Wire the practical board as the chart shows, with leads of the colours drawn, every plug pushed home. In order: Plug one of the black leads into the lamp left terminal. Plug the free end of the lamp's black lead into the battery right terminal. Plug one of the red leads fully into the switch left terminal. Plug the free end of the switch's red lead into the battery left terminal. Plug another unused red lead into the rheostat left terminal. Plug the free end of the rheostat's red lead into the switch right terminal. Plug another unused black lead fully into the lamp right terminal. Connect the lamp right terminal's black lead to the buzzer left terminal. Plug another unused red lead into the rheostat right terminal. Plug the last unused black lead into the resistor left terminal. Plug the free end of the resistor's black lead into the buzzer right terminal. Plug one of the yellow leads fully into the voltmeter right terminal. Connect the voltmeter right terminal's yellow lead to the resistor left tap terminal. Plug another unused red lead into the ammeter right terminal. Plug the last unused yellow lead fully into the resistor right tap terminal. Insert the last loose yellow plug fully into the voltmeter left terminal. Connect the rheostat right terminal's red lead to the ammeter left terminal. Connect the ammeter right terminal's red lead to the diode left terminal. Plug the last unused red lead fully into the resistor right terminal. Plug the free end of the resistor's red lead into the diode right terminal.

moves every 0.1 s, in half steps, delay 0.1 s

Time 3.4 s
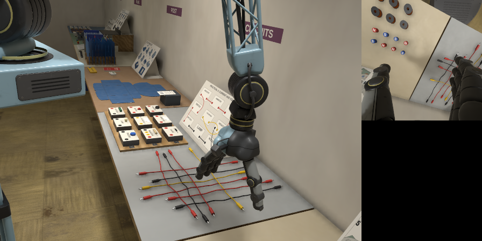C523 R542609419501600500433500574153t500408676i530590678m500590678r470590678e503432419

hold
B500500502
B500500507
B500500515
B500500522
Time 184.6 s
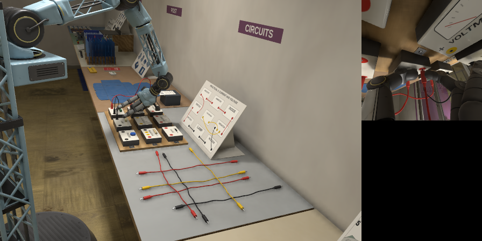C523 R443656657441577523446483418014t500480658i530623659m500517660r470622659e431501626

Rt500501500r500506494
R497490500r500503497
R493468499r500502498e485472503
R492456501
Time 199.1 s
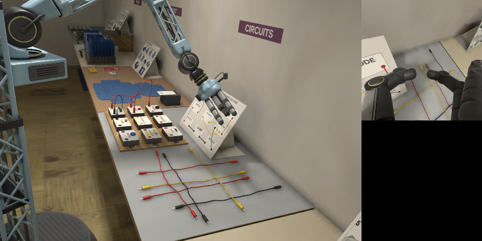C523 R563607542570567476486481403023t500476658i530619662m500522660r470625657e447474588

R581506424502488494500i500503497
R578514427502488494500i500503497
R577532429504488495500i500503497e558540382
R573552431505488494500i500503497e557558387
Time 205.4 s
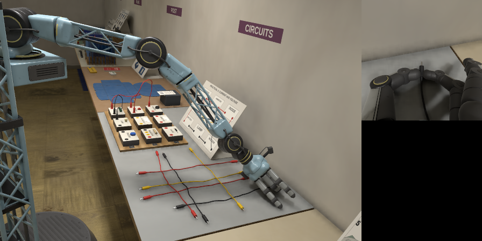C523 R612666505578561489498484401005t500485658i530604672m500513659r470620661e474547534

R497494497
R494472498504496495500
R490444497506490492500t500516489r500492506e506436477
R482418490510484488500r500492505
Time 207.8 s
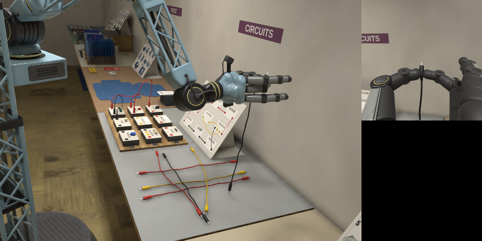C523 R570547490587483547548503412004t500486658i530598675m500513660r470594677e445468488

R496462499503494497500t500512492i500498501m500484491r500497501
R498482499t500508494i500497501m500489495r500496501
Ri500498500m500490495r500498500
Ri500499500r500501499
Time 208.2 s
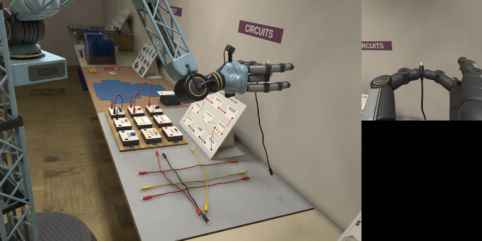C523 R570542490585482549550504413004t500486657i530595676m500513661r470591678e444466488

R499500502i500498500r500503499
hold
hold
hold
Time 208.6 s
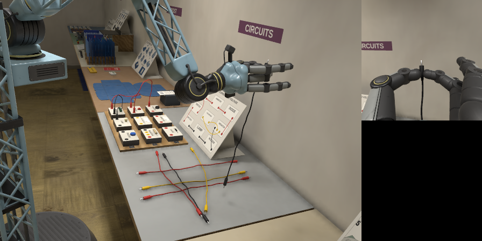C523 R570542490585482549550504414004t500486657i530593677m500514661r470594677e444466488

hold
R489498501
R476496504
R461494504500498500500
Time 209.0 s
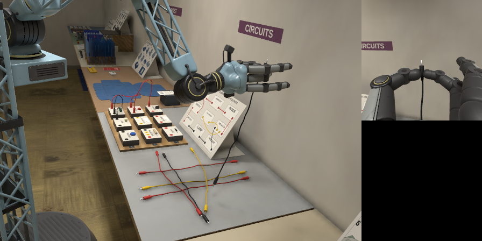C523 R567542491585482549550504413004t500486657i530593677m500514661r470594677e443465488

R448492506500494500500
R432492506499492502500i500501500m500487492r500501500
R418490508499492502500t500509494m500485491
R400488511500490500500t500511493i500501500m500482489
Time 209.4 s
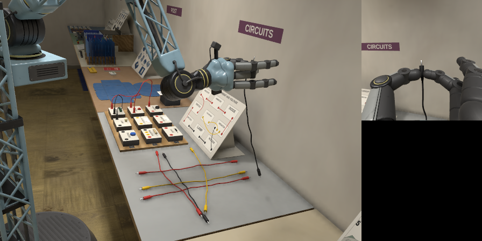C523 R554540492584483552553504415004t500486657i530594676m500513661r470595676e437458488

R388486514500490500500t500512492m500480487
R376486515497488500500t500514491m500478485
R367486520497486500500t500515490m500475483
R365490526499484502500
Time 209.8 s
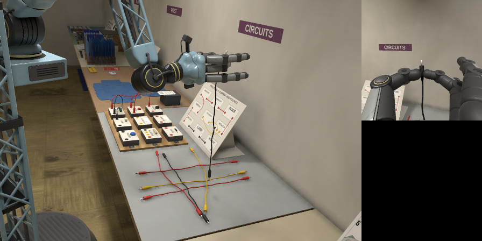C523 R528538496581484557558503419004t500486657i530594676m500514661r470595677e427448488

R371494534500484500500t500516490m500474483
R379500543500484500500
R386508554499484502500
R394516566497484503500
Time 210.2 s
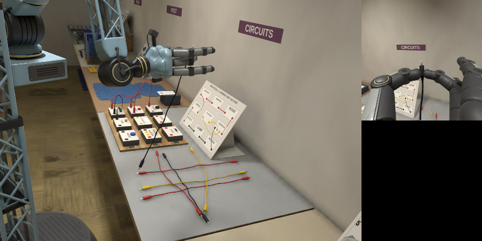C523 R502538505575485564565504424004t500487658i530594676m500514662r470595677e420441489

R405522574496484502500
R419534586495484503500
R434544596493482505500m500473481
R450552604491480508500
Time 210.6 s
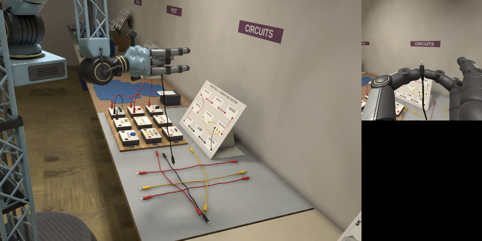C523 R485545522569489571572503430004t500487658i530594676m500514662r470595677e420440492

R462560612488480511500
R474568613483482514500
R481572611477484515500
R490576606472486518500
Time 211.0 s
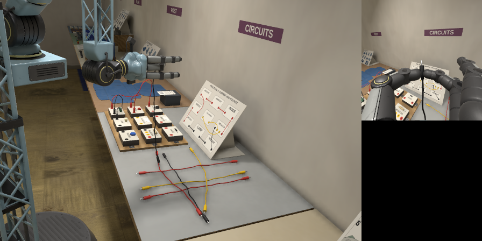C523 R479559545561503579579503439004t500487658i530594676m500514662r470595677e428442500

R497582604468490523500
R504586599464496525500
R505586595460500527500
R504582586457504527500
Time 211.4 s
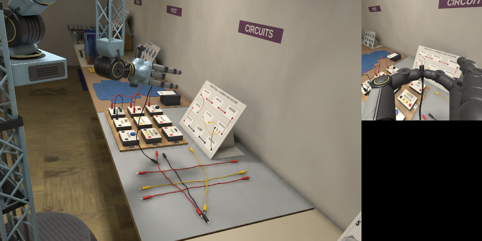C523 R479578566554532578581502442004t500487657i530594676m500514662r470595677e432441518

R502576577457508527500
R498572568457510530500
R493568562457510530500
R490566556457510530500e473480589
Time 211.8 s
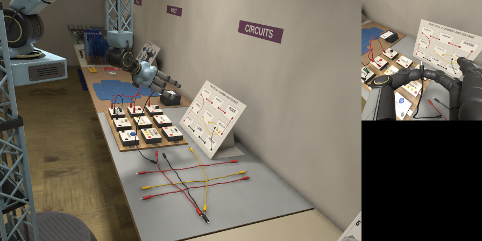C523 R479594581548562562578501437004t500487658i530594676m500514662r470595677e430437538

R483564556456508531500e475486583
R477564553455508533500e477494587
R471562551455506533500e486504587
R462562549454504534500e494514586
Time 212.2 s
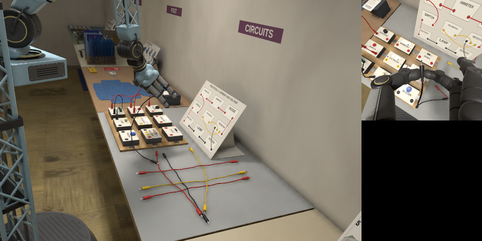C523 R474609592534587537575500433004t500487657i530594676m500514662r470595677e427437555

R456562547452500536500
R445560545451496537500
R437558542448490538500
R430556538447482536500e517560602
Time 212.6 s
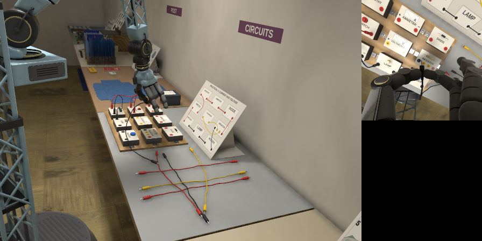C523 R462622600508600505577497436004t500487657i530594676m500514662r470595677e430444573

R425558534448476535500
R422556532448472532500
R426554527449470528500t500515491m500473480
R431550524454468521500
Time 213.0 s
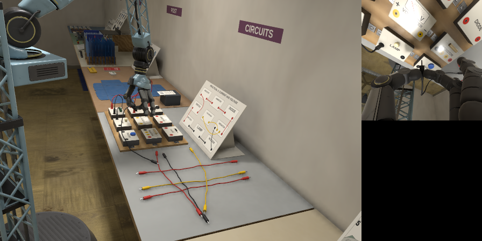C523 R446634606488594468588496453004t500487658i530594676m500514662r470595677e432460596

R438548519459468518500
R446542512466470513500
R455534507472472508500t500513492i500499501m500477484r500498500e476566576
R464528506478476505500t500510494i500496502m500483488r500496501e476554561
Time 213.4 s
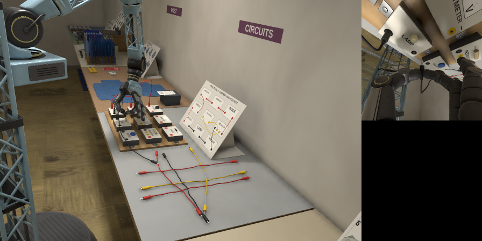C523 R434642609488581443597496475004t500486659i530594677m500513661r470594677e428476616

R472522506482482503500t500507495i500497501m500486491r500497501
R482518503487488503500i500499500r500501500
R492514501494494501500t500508495i500502499
R496510499497496500500m500487492
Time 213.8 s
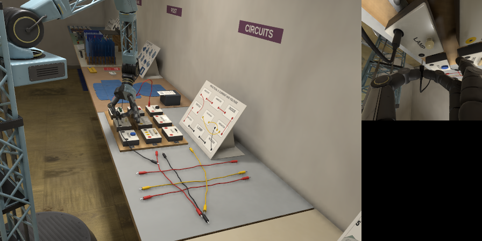C523 R430646610493575435599496485004t500486659i530592677m500513661r470593677e425484623

hold
R497502500500500500500
R500500500
hold
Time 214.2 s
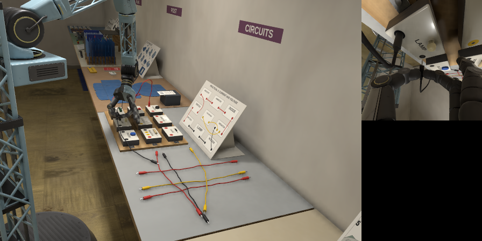C523 R430647610493575434599496485004t500486659i530593677m500513661r470594677e425485624

Ri500502499r500502499
Ri500515492r500515492
Ri500515492
Ri500515491r500515491
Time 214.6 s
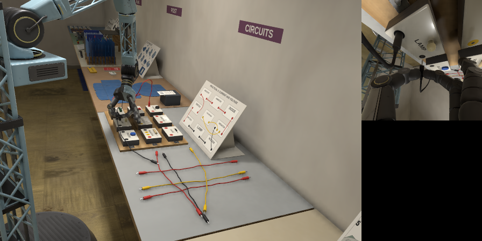C523 R430647610493575434599496485004t500486659i530604672m500513661r470604671e425485624

Ri500515490r500515490
Ri500514490r500514490
Ri500512491r500512490
Ri500509492r500509492
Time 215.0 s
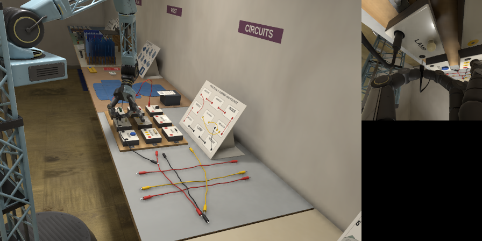C523 R430647610493575434599496485004t500486659i530621660m500513661r470621660e425485624

hold
hold
R501504498489506504500
R500508497479510506500
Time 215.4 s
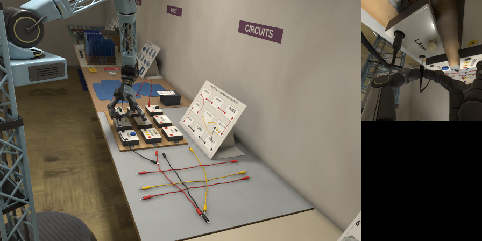C523 R430647609492573433599496484004t500486659i530626655m500513661r470626655e425486624

R503512497474512510500
R503512497475512508500
R503510497483508504500
R501508498
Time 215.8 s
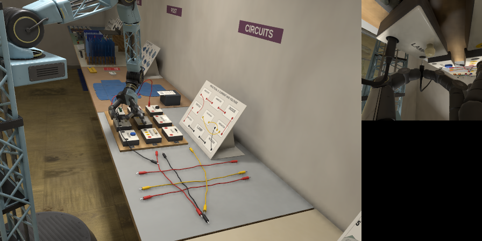C523 R430649609482561423597498476004t500486659i530626655m500513661r470626655e428498627

R498504499
hold
hold
hold
hold
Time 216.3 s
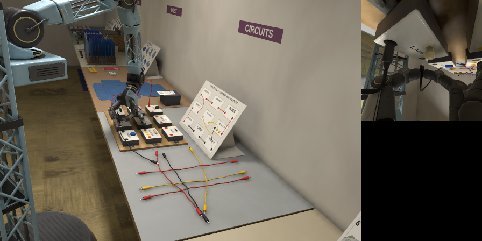C523 R430650609482561423597498477004t500486659i530626655m500513661r470626655e428499627

R500506500
R500512500
R500510500
R502506504
R503504505
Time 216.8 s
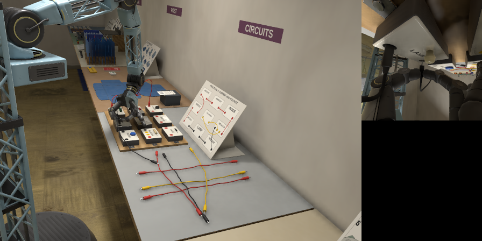C523 R430651609482561423597498476004t500486659i530626655m500513661r470626655e428500628

R503506505
hold
hold
hold
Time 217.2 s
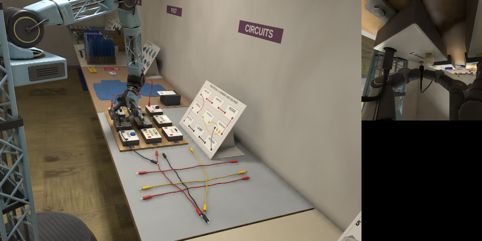C523 R430652609482561423597498476004t500486659i530626655m500513661r470626655e429501628

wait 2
R500504500
R500506500
R501510498
R500514497e508516499
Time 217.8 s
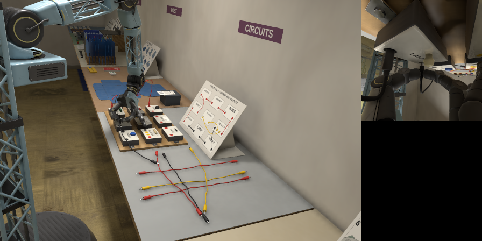C523 R430653610482561423597498476004t500486659i530626655m500513661r470626655e429502628

R500516497
R500516497
R500516497
R498514496
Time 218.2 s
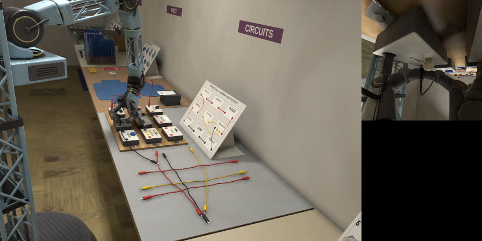C523 R431654610482562424597499476004t500485659i530626655m500513661r470626655e430503627

hold
hold
hold
hold
R500506497t500497499i500499502m500503500r500499502
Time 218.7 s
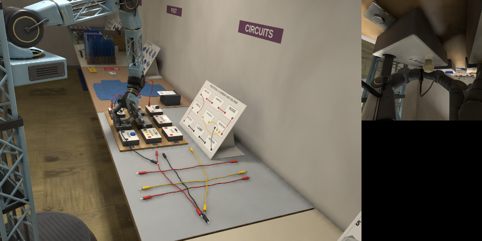C523 R431655610481562424597500476004t500485659i530626655m500513661r470626655e431503627

R500504497t500495498m500505499
R498504496t500494498m500506499
Rt500495499m500504500
Rm500501501
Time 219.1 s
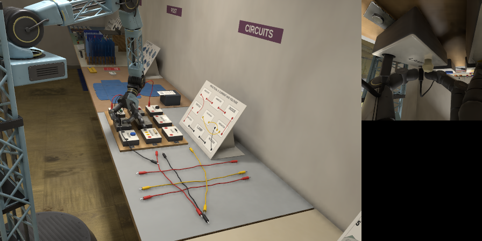C523 R431655609481562424597500476014t500480657i530625657m500517660r470625657e431503627

Rt500498500
Rm500499500
R500500497t500500501
R501486496t500501501
R499470494t500502501
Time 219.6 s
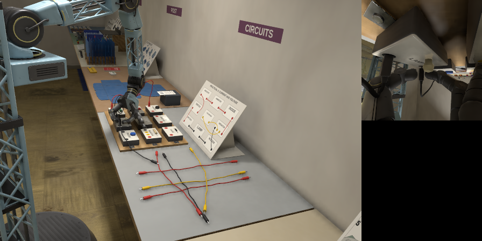C523 R431654609482562424597499476016t500478657i530625657m500517660r470625657e430502627

R498468490
R498474490498500499500t500502500
R499486492500500500500
hold
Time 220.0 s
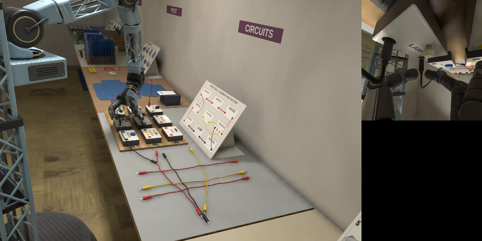C523 R430648608482561423597498476014t500480658i530625657m500517660r470625657e429497626

hold
hold
hold
Rt500503500m500497500
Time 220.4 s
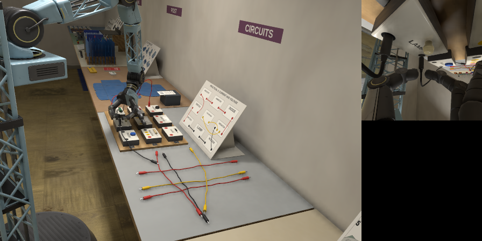C523 R430648607482561423597499476013t500481658i530625657m500517660r470625657e429497626

Rt500504500m500495500
Rt500504500m500495500
Rt500504500m500495500
Rt500504500m500495500
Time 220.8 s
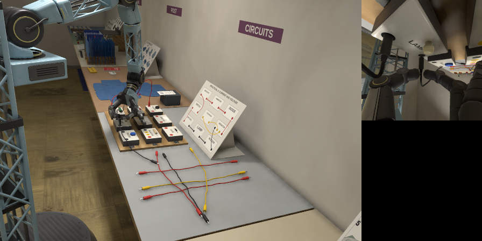C523 R430648607482561423597499476005t500484658i530625657m500512660r470625657e429497626

Rt500504500m500495500
Rt500499500m500499500
Rt500506496i500497503m500489494r500496503
Rt500512492i500494506m500480487r500493506
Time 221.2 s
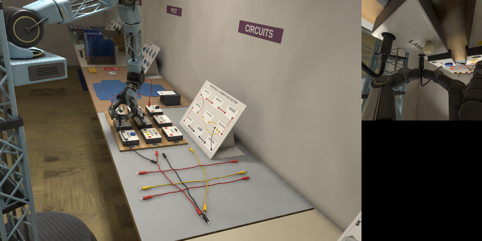C523 R430648607482561423597499476002t500485659i530625657m500510661r470625657e429496626

Rt500516490i500493506m500476483r500493506
Rt500513492i500492506m500481487r500492506
Rt500509495i500492506m500486491r500492506
R499504502i500492506r500492506
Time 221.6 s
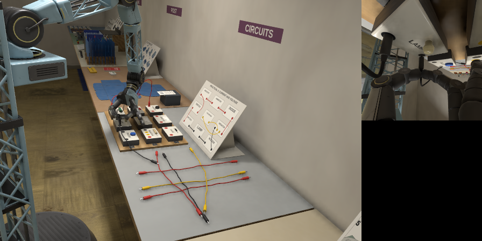C523 R430648607482561423597499476000t500487658i530616664m500508660r470616664e429497626

R499510504t500511494i500492505m500483490r500492505
R498516506t500512493i500492505m500481488r500492505
R497522503t500514492i500492505m500479486r500492505
R500524500t500515491i500492505m500476484r500492505
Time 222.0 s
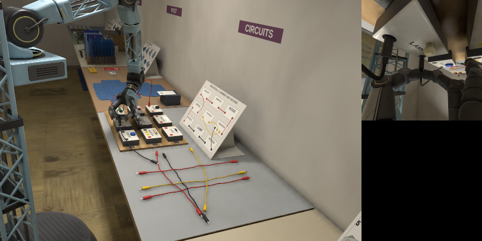C523 R430649608482561423597499476000t500487657i530607670m500508660r470606671e429498627

R500522500t500516490i500493504m500475482r500493504
R499522502i500496502m500475483r500496502
Rt500515491r500498501
Ri500498500r500498501
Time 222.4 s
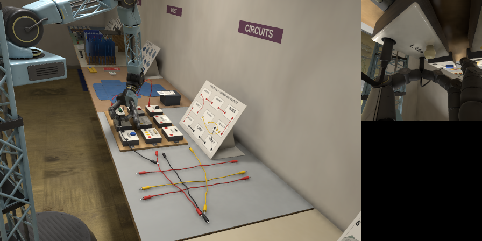C523 R430650607482561423597499476000t500488656i530599675m500509659r470599675e429498627

hold
Ri500497501
hold
R500516503t500511496i500501500m500480489r500502499
R500508503t500492510i500513493m500504508r500513492
R500504503t500464518i500520488m500534517r500517490
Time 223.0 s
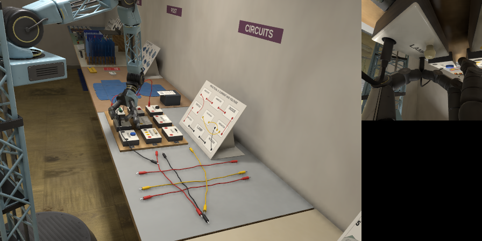C523 R430650608482562423597499476000t500487658i530600674m500508661r470601674e429498627

Rt500457517i500520487m500550517r500521486
Rt500452512i500517487m500544509r500515489
R500500497t500472503i500511491m500526502r500510492
Rt500487501m500510500r500506495
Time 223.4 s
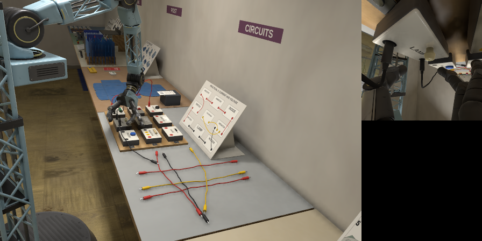C523 R430650608482562423597499476093t500441676i530622659m500557677r470622660e429499627

hold
R500498503t500501499e503498497
R501492506e504496495
R503482513
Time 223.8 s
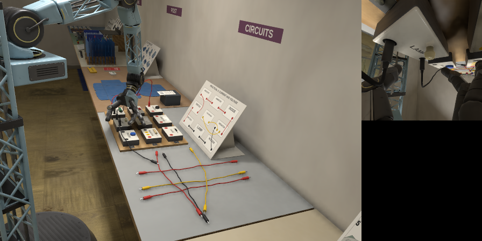C523 R430649608482562423597499477100t500438676i530624657m500560678r470625657e429498627

R505472519
R506466528
R508460535503500500500
R506460536508500499500
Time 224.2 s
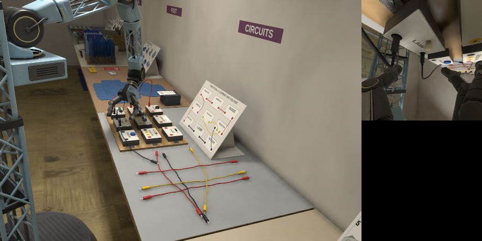C523 R431643614482562424597498476100t500438676i530624657m500560678r470625657e427493626

R501462537516502500500
R493470533526502500500
R490474531534504500500e508426450
R487476528540504499500e511422439
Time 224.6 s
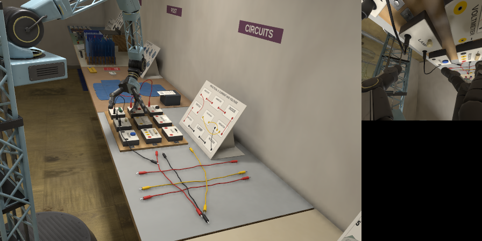C523 R430636621482574436597502475100t500438676i530624657m500560678r470625657e427480620

R486476527543504499500
R486478527545506499500
R486480527545506499500
R486480527544506500500
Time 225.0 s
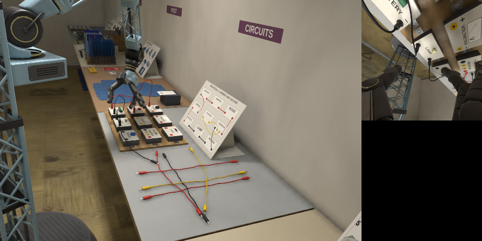C523 R427632628482591462596508475100t500438676i530624657m500560678r470625657e428465607

R486478527544504500500
R487472525541504500500
R488464524537504499500
R489450522528504500500
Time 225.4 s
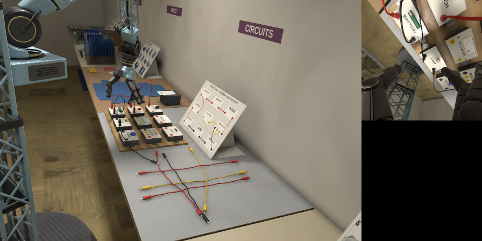C523 R424626634482598489596515476100t500438676i530624657m500560678r470625657e429454593

R489436522519504502500
R489422522512502502500e484452440
R492414519
R492414516
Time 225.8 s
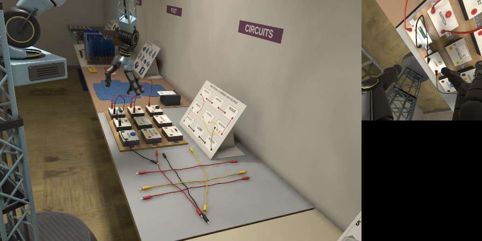C523 R422610639483598499596517476100t500438676i530624657m500561678r470625657e424443582

R493422515
R494440513
R496460507
R498478506
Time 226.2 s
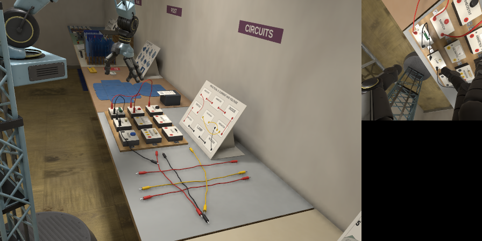C523 R421597641482598499596517476100t500438676i530624657m500561678r470625657e417436576

hold
R500498500
hold
hold
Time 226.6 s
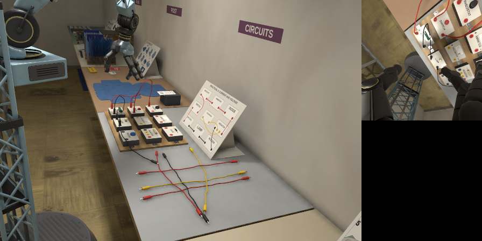C523 R421596642482598499596517476100t500438676i530624657m500561678r470625657e417435576

R507506488501504498500t500503500m500496500
R516516472505510497500t500507500m500492500
R526528446512520492500t500510500m500489500e509492464
R536538426517528488500t500510500m500488499e511490452
